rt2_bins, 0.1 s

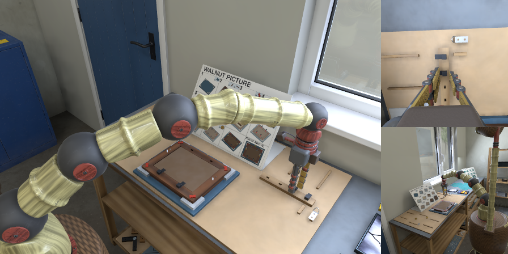R 727 -414 837, 0 0 -100, -100 2 0, 26. Camera -37 -628 1597, 61 54 -58, 66 -75 -2

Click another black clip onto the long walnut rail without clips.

0 128 128 127 128 128 128 240
